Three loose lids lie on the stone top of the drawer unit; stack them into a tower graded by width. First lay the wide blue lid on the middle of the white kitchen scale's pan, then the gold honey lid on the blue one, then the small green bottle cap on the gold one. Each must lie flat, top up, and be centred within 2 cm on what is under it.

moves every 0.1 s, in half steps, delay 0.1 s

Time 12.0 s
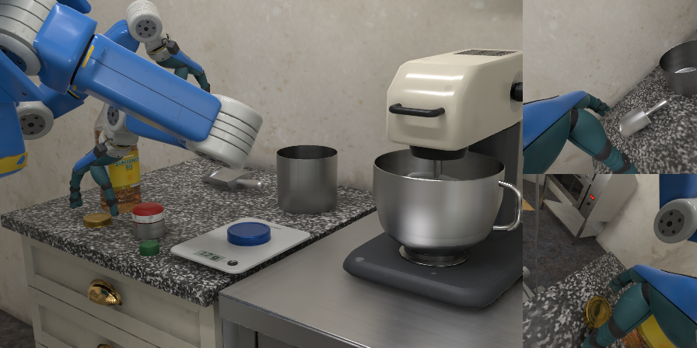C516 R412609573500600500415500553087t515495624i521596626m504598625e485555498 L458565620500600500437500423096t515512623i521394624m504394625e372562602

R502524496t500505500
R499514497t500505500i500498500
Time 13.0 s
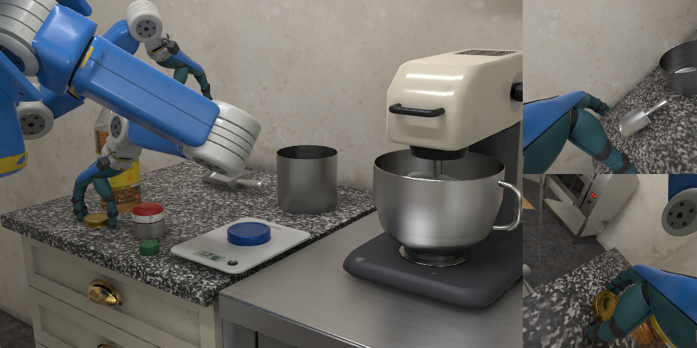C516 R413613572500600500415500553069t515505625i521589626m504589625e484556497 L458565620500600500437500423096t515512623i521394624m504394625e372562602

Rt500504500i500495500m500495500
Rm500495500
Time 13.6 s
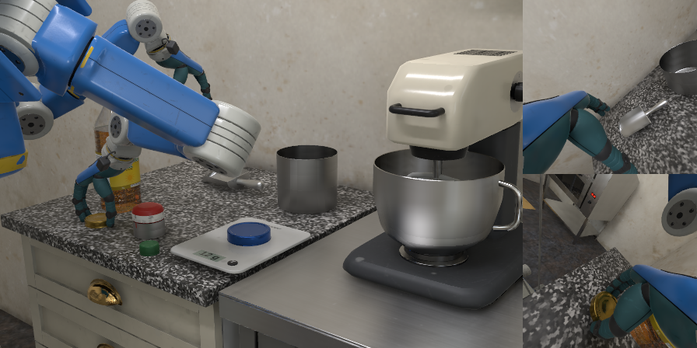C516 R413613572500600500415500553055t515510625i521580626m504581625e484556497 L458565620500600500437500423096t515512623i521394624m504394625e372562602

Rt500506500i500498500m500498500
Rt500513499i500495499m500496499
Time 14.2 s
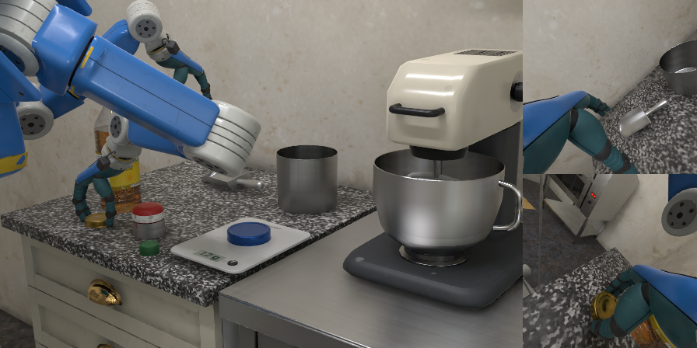C516 R413613572500600500415500553053t515512624i521579625m504581625e484556497 L458565620500600500437500423096t515512623i521394624m504394625e372562602

R511438481
R526424463500498500500t501515499i500490499m500493499
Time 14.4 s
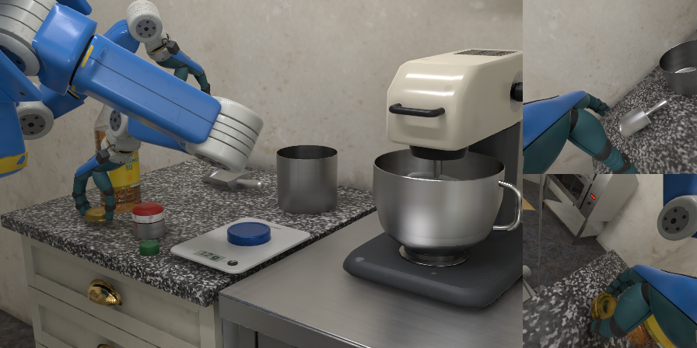C516 R413608571500600500415500553051t516512624i521578625m504580625e485554497 L458565620500600500437500423096t515512623i521394624m504394625e372562602

R541422444
R553434427500496500500e539428423
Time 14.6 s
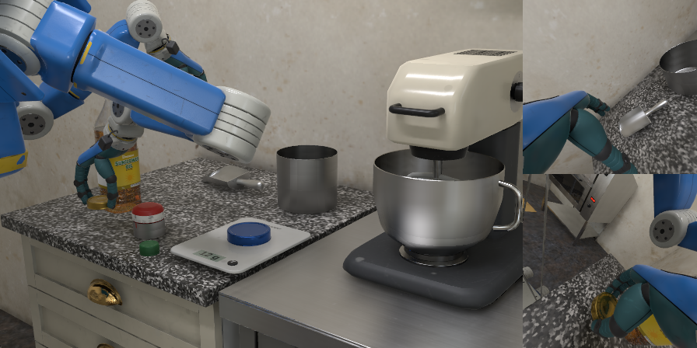C516 R417600567500600500415500552051t516512624i521577625m504580625e488550494 L458565620500600500437500423096t515512623i521394624m504394625e372562602

R560446417
R562456416500496500500
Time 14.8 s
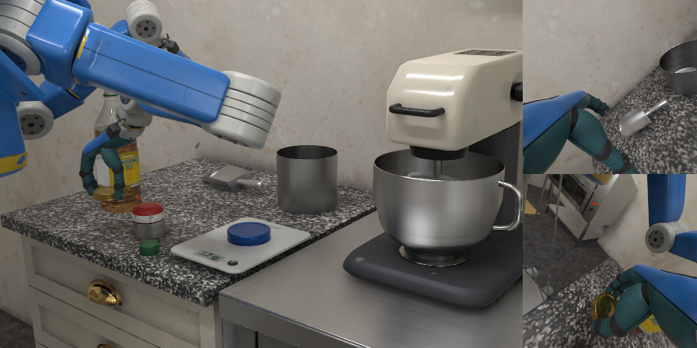C516 R423594560500600501414500551051t516512625i521577625m504579625e492543486 L458565620500600500437500423096t515512623i521394624m504394625e372562602

R566462418500496500500
R572462423498496499500
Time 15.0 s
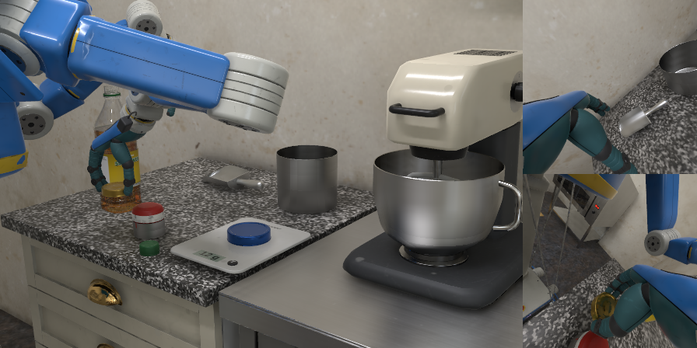C516 R430590551500600501414500550051t516512625i521577625m504579625e495535475 L459565620500600500437500423096t515512623i521394624m504394625e372562602

R582462432498496499500
R587462443497494501500
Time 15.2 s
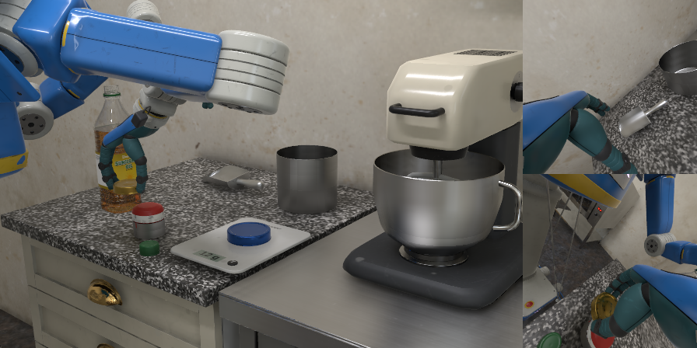C516 R438586543500600501413500549051t516512625i521577625m504579625e495527464 L459565620500600500437500423096t515512623i521394624m504394625e372562602

R595462455
R598462468498496499500
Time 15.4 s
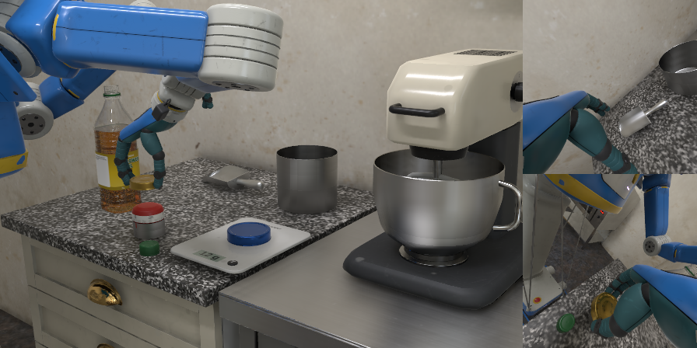C516 R447583538500600500412500547051t516512625i521577625m504579625e494518455 L458565620500600500437500423096t515512623i521394624m504394625e372562602

R603462481500496500500
R605464491500494500500
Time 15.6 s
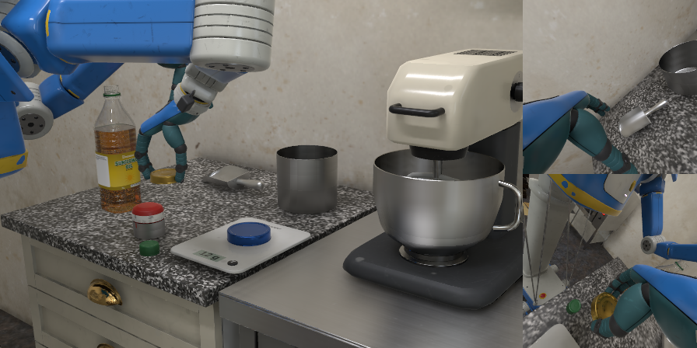C516 R458579535500600500411500546051t516512625i521577625m504579625e492512449 L458565620500600500437500423096t515512623i521394624m504394625e372562602

R604474499
R600488502498496499500
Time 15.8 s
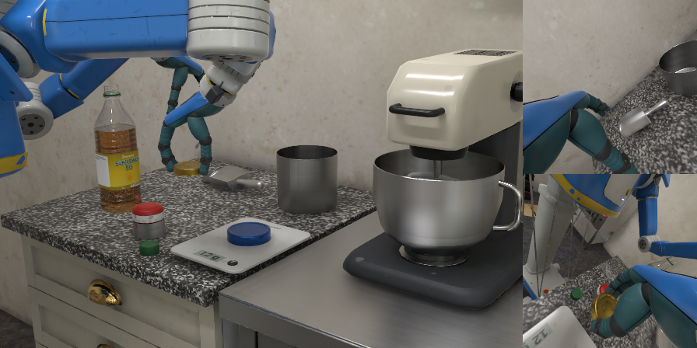C516 R469576534500600501411499545051t516512625i521577625m504579625e491509447 L458565620500600500437500423096t515512623i521394624m504394625e372562602

R589512503498496499500t500516498i499492499
R575536504
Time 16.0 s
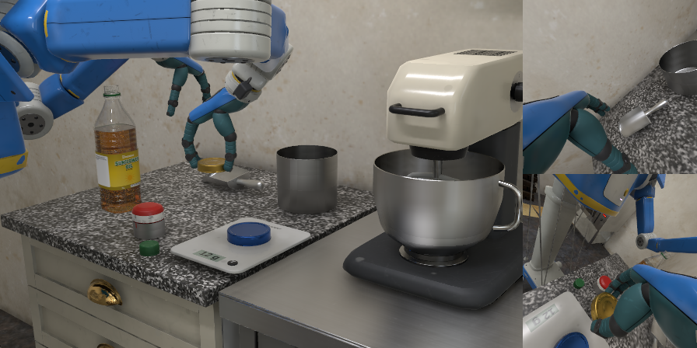C516 R479575535499600500410499544051t516512625i521577625m504579625e491509448 L458565620500600500437500423096t515512623i521394624m504394625e372562602

R558564502499498497500e511538525
R543582502499498497500
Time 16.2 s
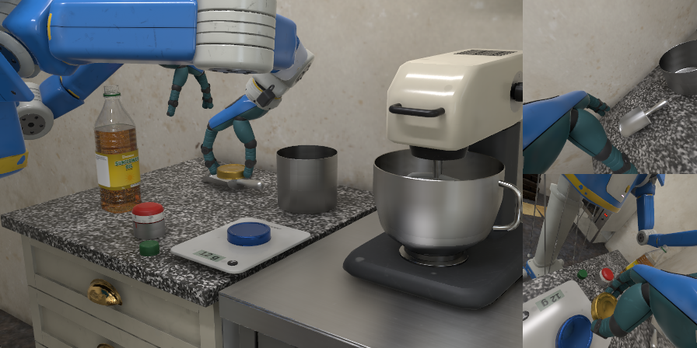C516 R487580535499600500410499543051t515512625i521577625m504579625e492513450 L459565620500600500437500423096t515512623i521394624m504394625e372562602

R526588501501498498500
R511582501501498498500
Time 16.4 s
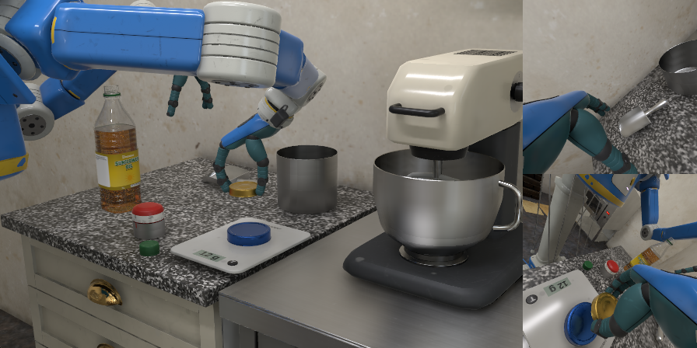C516 R491592535499600500409499542051t515512625i521577625m504579625e493520454 L459565620500600500437500423096t515512623i521394624m504394625e373562602

R503564499
R498542499
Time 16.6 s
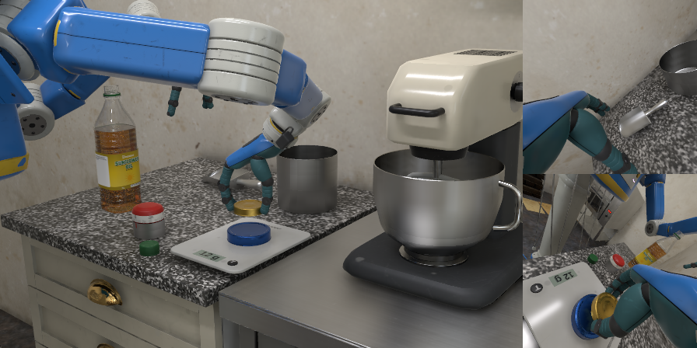C516 R492598536499600500409499541051t515512625i521577625m504579625e493522455 L459565620500600500437500423096t515512623i521394624m504394625e373562602

R496520500
hold
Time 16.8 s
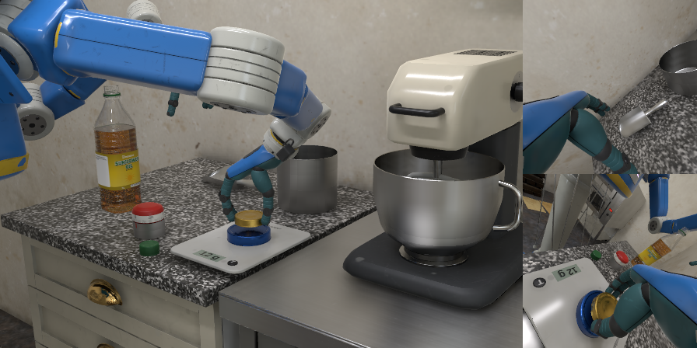C516 R492602535500600500409500541051t515512625i521577625m504579625e493525456 L459565620500600500437500423096t515512623i521394624m504394625e373562602

hold
R498496499
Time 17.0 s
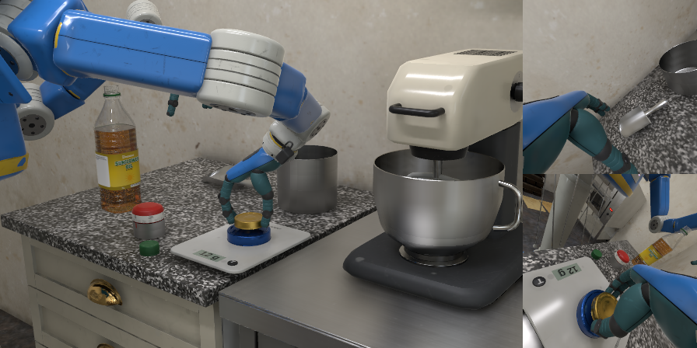C516 R492602536500600500409500541051t515512625i521577625m504579625e493526456 L459565620500600500437500423096t515512623i521394624m504394625e373562602

hold
R498498499
R498502499
R496504500
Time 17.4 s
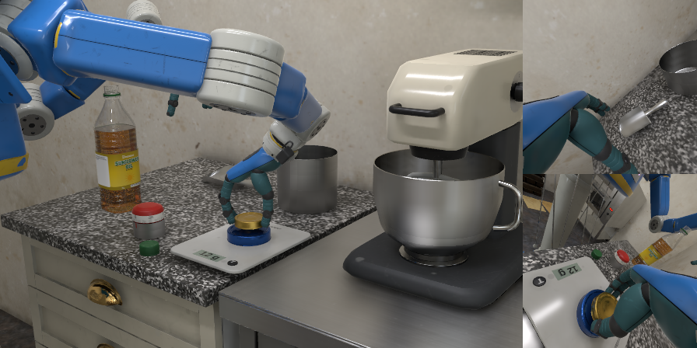C516 R492602536500600500409500541051t515512625i521577625m504579625e493526456 L459565620500600500437500423096t515512623i521394624m504394625e373562602

R496506500
R496504500
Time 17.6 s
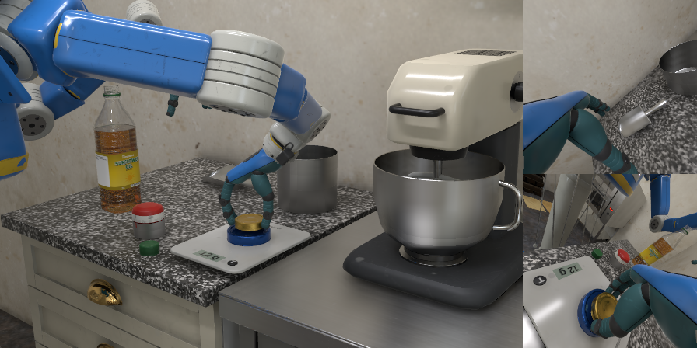C516 R492603536500600500409500541051t515512625i521577625m504579625e493526456 L459565620500600500437500423096t515512623i521394624m504394625e373562602

R498504499
R498502499
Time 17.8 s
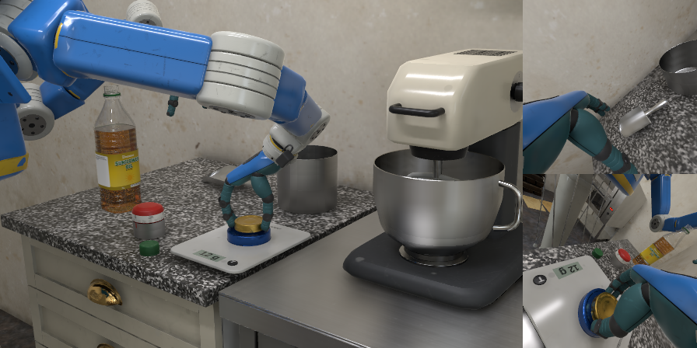C516 R492604536500600500409500541051t515512625i521577625m504579625e493527456 L459565620500600500437500423096t515512623i521394624m504394625e373562602

R496502500
R496496500
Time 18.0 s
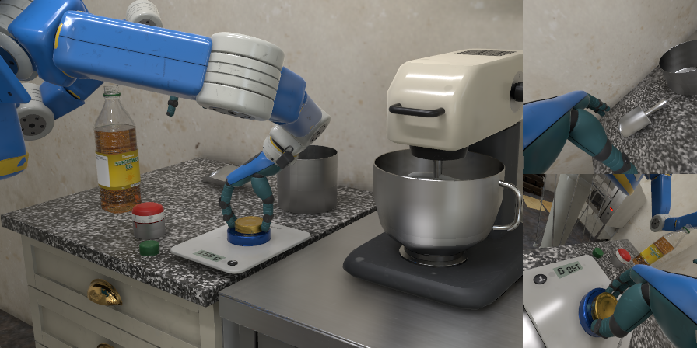C516 R492604536500600500409500541051t515512625i521577625m504579625e493527456 L458565620500600500437500423096t515512623i521394624m504394625e373562602

hold
hold
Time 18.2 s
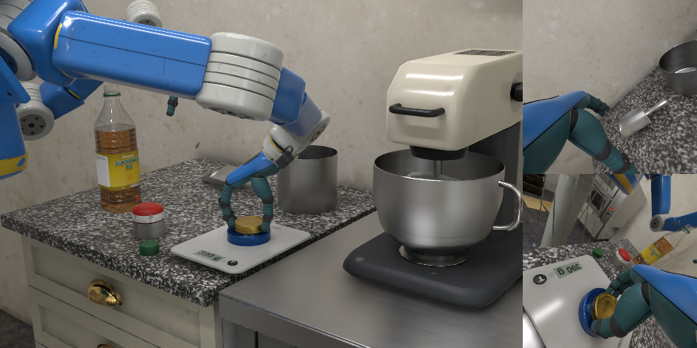C516 R492604536500600500409500541051t515512625i521577625m504579625e493527456 L458565620500600500437500423096t515512623i521394624m504394625e373562602

R498498499
hold
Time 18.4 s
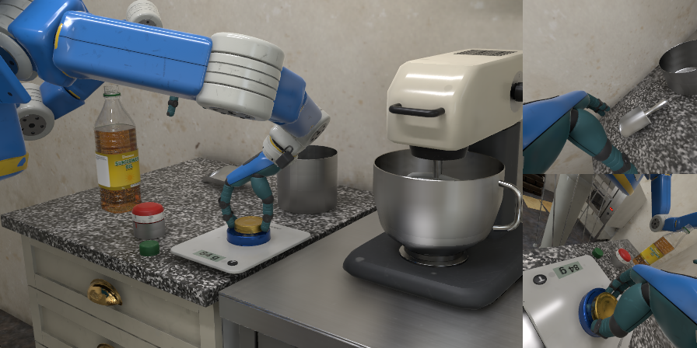C516 R492604536500600500409500541051t515512625i521577625m504579625e493527456 L459565620500600500437500423096t515512623i521394624m504394625e373562602

hold
Rt499509499i500495499m501496499
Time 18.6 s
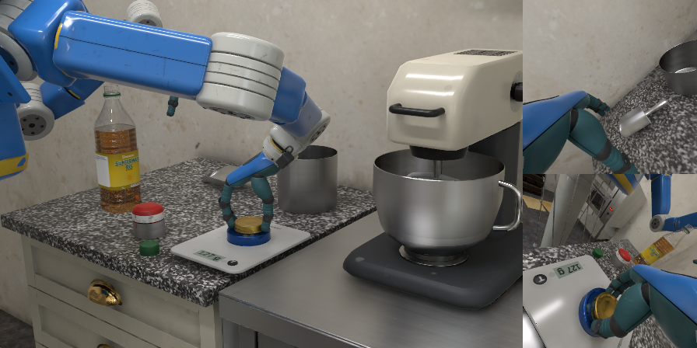C516 R492604536500600500409500541051t515512625i521577625m504579625e493527456 L458565620500600500437500423096t515512623i521394624m504394625e373562602

Rt500502500i500499500m500499500
Rt500498500i500502500m500502500
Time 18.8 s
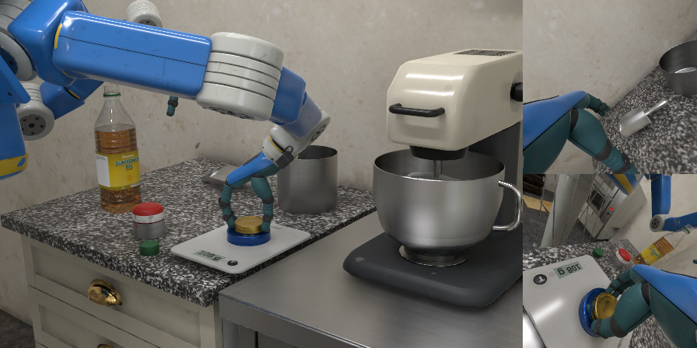C516 R492604536500600500409500541051t515512624i521577625m504579625e493527456 L458565620500600500437500423096t515512623i521394624m504394625e373562602

R497492501t500497500i500504500m500504500
R496478500t500493500i500510500m500508500
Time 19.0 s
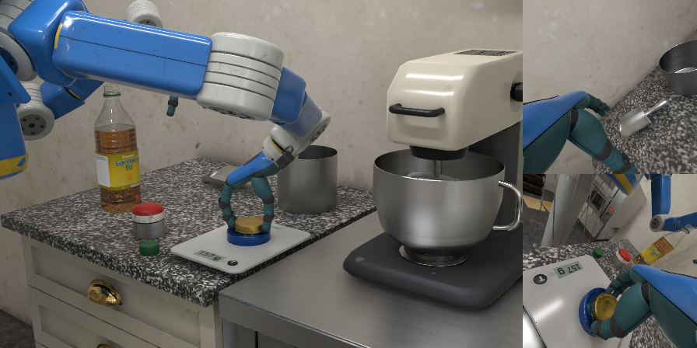C516 R492604535500600500409500541054t515510625i521578625m504580625e493527456 L459565620500600500437500423096t515512623i521394624m504394625e373562602

R494462499500498500500t500492500i500511500m500509500
R477454498500492500500t500495500i500508500m500506500
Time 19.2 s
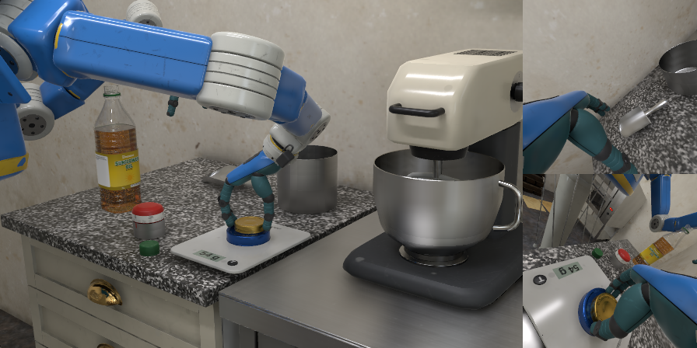C516 R492602536500600500409500541063t515507625i521584626m504585625e493525455 L459565620500600500437500423096t515512623i521394624m504394625e373562602

R455454497500486500500t500499500i500503500
R426464493500478500500
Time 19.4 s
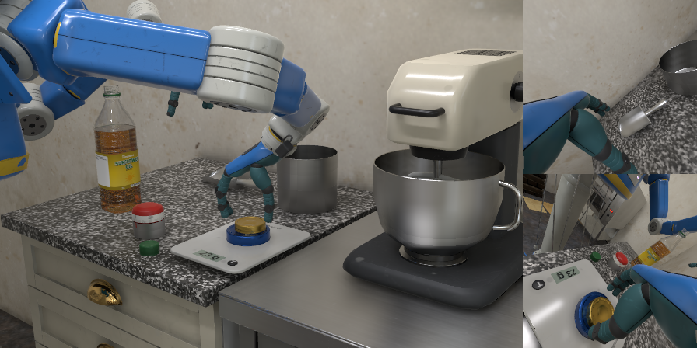C516 R489598535500600500408500538071t515503625i521590625m504589625e493523455 L459565620500600500437500423096t515512623i521394624m504394625e373562602

R405476492500470500500
R392490490500464500500
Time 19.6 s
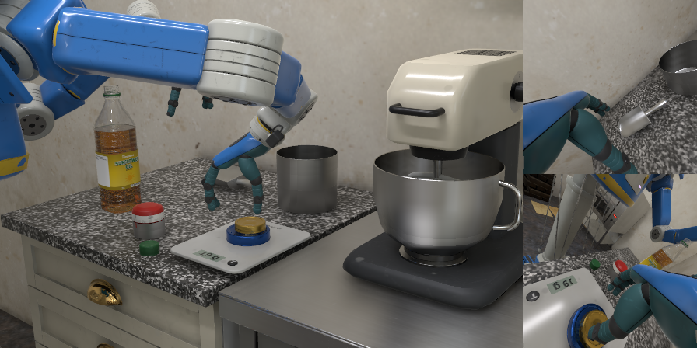C516 R484595535500600500406500533071t515504625i521590626m504589625e493522454 L459565620500600500437500423096t515512623i521394624m504394625e373562602

R391498492500462500500
R392508490499462502500e505524527
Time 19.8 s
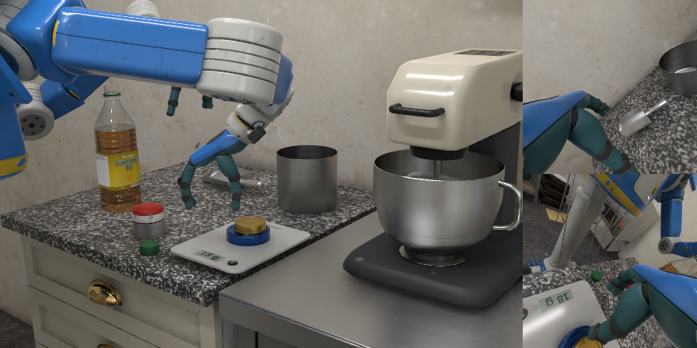C516 R474594534500600501402500521070t515504625i521590626m504589625e493523455 L458565620500600500437500423096t515512623i521394624m504394625e373562602

R394516491499464502500e507528534
R405530492500470500500e504536535
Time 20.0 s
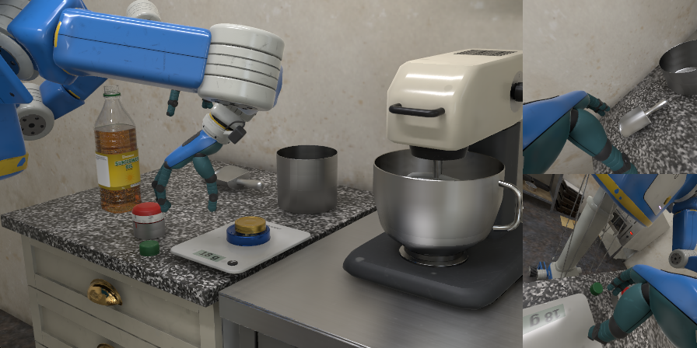C516 R463595533500600500400500508070t515504625i521590626m504589625e494525457 L458565620500600500437500423096t515512623i521394624m504394625e373562602

R426540493500478500500e498546532
R454544494500488500500
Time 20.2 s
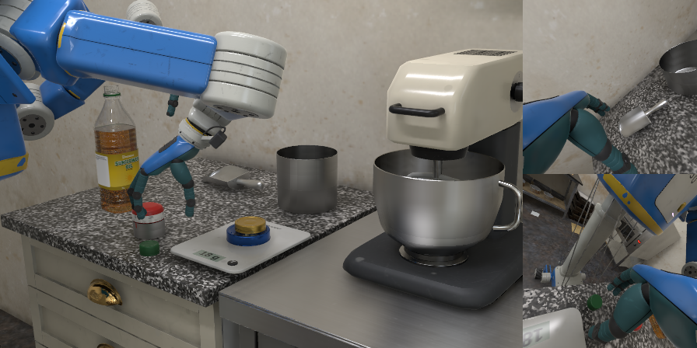C516 R453598532500600500400500496070t515504625i521590626m504589625e494528460 L458565620500600500437500423096t515512623i521394624m504394625e373562602

R477538496499494502500
R492524498
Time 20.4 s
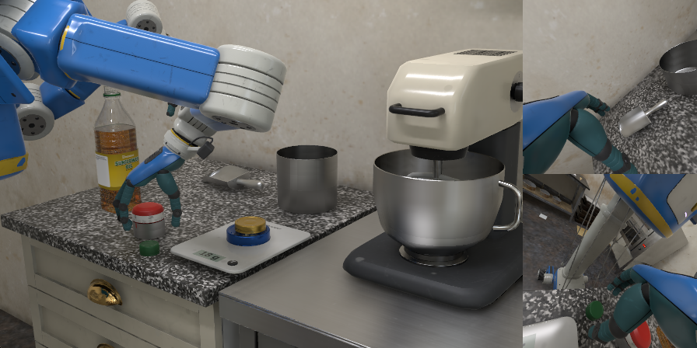C516 R448602531500600500400500491070t515504625i521590626m504589625e494533462 L458565620500600500437500423096t515512623i521394624m504394625e373562602

R496508500500500500500
hold
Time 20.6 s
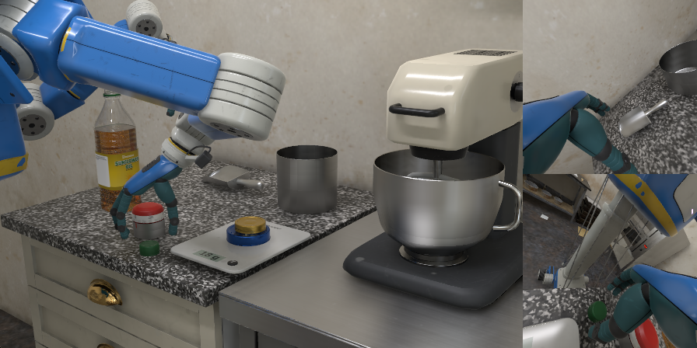C516 R447606531500600500401499490070t515504625i521590626m504589625e493535463 L459565620500600500437500423096t515512623i521394624m504394625e373562602

hold
hold
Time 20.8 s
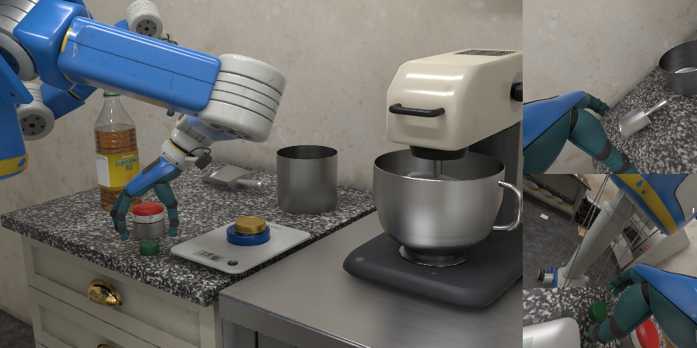C516 R447606531500600500400500490070t515504625i521590626m504589625e493535463 L459565620500600500437500423096t515512623i521394624m504394625e373562602

R497512501t500511500i500489500m500489500
R497528501t500503500i500498500m500499500
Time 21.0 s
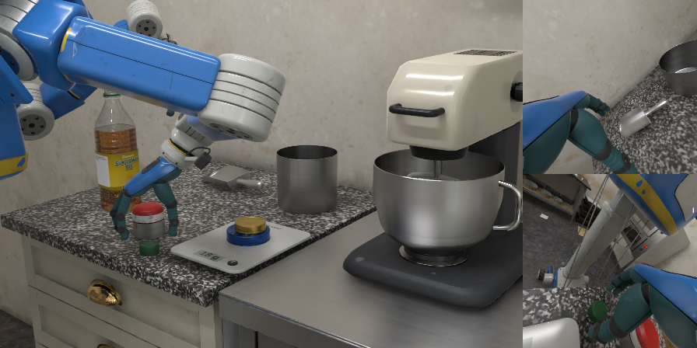C516 R447606531500600500400500490070t515504625i521589626m504589625e493535463 L458565620500600500437500423096t515512623i521394624m504394625e373562602

R496534500t500503500i500497500m500497500
R496528498t500503500i500496500m500495500
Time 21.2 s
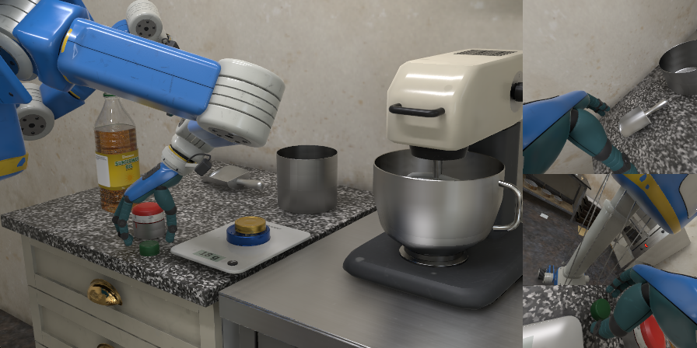C516 R447610532500600500400500490060t515509625i521584626m504585625e493537464 L459565620500600500437500423096t515512623i521394624m504394625e373562602

R496514498t500503500i500496500m500495500
Rt500503500i500496500m500495500
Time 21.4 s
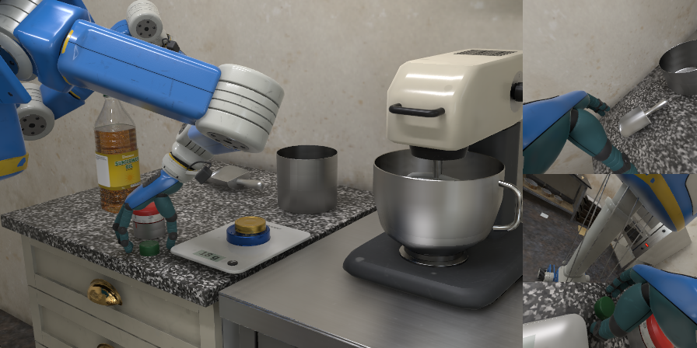C516 R447613531500600500400500490057t515510625i521582626m504582626e492538464 L459565620500600500437500423096t515512623i521394624m504394625e373562602

R497498501t500504500i500497500m500498500
Rt500502500i500498500
Rt501508499i500494499m500497499
Rt500502500i500498500m500499500
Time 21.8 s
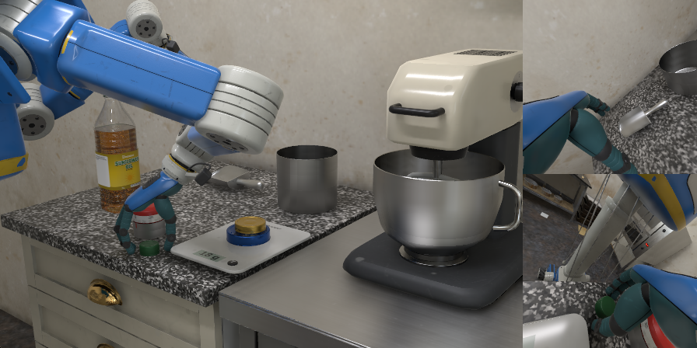C516 R447613531500600500400500490050t515514625i521579626m504579625e492539464 L458565620500600500437500423096t515512623i521394624m504394625e373562602

Rt500503500i500496500m500495500
Rt500504500i500496500
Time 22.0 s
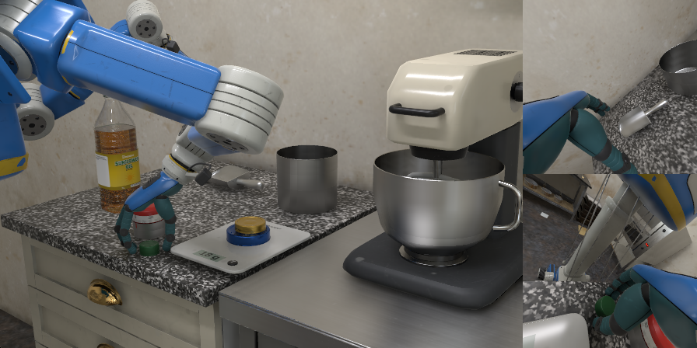C516 R447613532500600500400500490045t515517624i521576625m504578625e492539464 L459565620500600500437500423096t515512623i521394624m504394625e373562602

Ri500495500m500495500
Rt500504500i500495500m500495500
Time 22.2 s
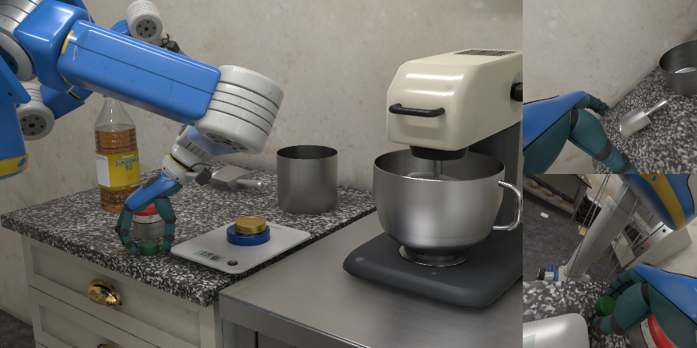C516 R447613532500600500400500490042t515518624i521575625m504575625e492539464 L459565620500600500437500423096t515512623i521394624m504394625e373562602

Rt500504500i500495500m500495500
Rt500504500i500495500m500495500
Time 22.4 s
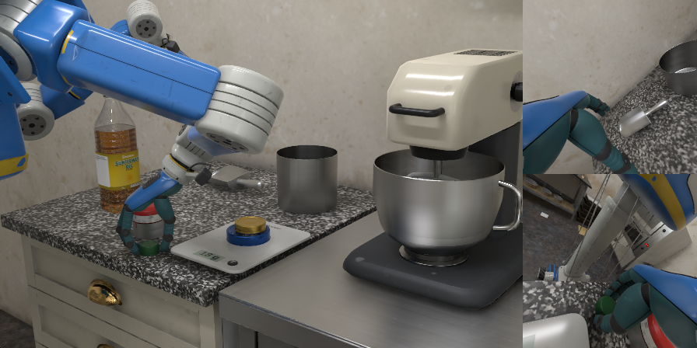C516 R447613532500600500400500490035t515521624i521571625m504571625e492539464 L459565620500600500437500423096t515512623i521394624m504394625e373562602

Rt500504500i500495500m500495500
Rt500502500i500499500m500499500
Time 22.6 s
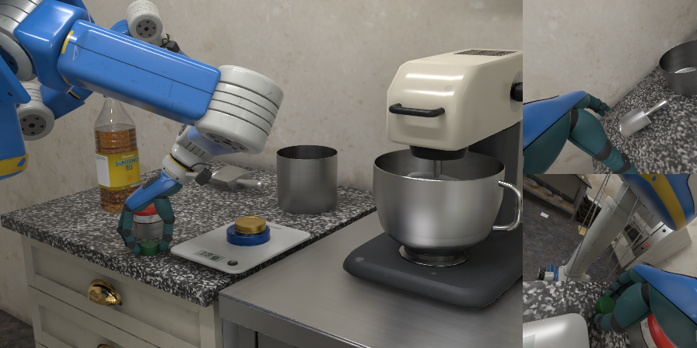C516 R447613532500600500400500490032t515522625i521569626m504569626e492539464 L459565620500600500437500423096t515512623i521394624m504394625e373562602

Rt500508499i500496499m500498499
Rt501514497i500493498m500497498
R498494499t501515496i500492497m500496498
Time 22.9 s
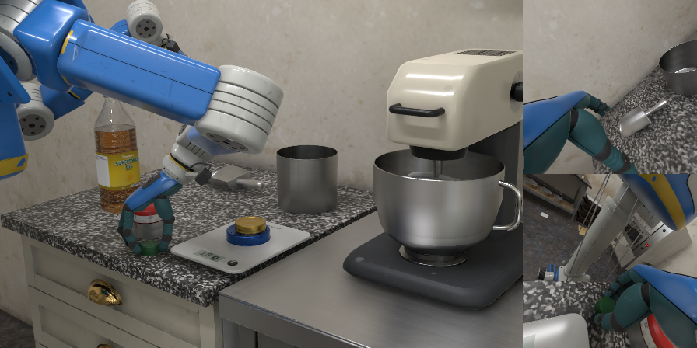C516 R447613532500600500400500490031t515523625i521568626m504569625e492539464 L459565620500600500437500423096t515512623i521394624m504394625e373562602

R498480499t501516496i500490497m501494498
R504464500500502500500
